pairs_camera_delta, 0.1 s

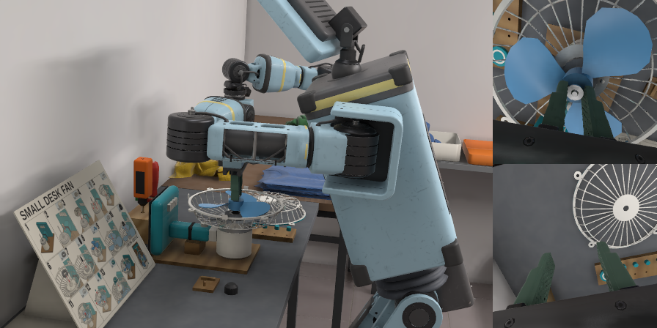R -42 -83 2243, -5 96 27, 98 10 -18, 52. L -25 76 1858, -1 92 39, -21 38 -90, 18. Base. Camera 734, 5 -96 -26

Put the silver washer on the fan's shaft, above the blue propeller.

R: position x=+0 y=+0 z=+0 | L: position x=+0 y=+2 z=+1 rotation rx=+0.0 ry=-0.5 rz=-0.1 grip=-10
